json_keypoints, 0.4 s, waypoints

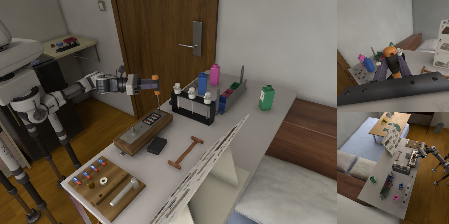R 802 225 212, 90 43 -7, 43 -90 1, 31. Base. Camera 1209 -538 679, -34 73 -59, 93 37 -7
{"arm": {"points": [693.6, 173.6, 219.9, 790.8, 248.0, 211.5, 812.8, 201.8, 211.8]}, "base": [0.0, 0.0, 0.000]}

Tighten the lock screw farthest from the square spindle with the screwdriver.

{"arm": {"points": [691.3, 176.3, 209.2, 796.6, 234.3, 200.9, 805.0, 215.2, 201.0]}, "base": [0.1, 0.1, 0.000]}
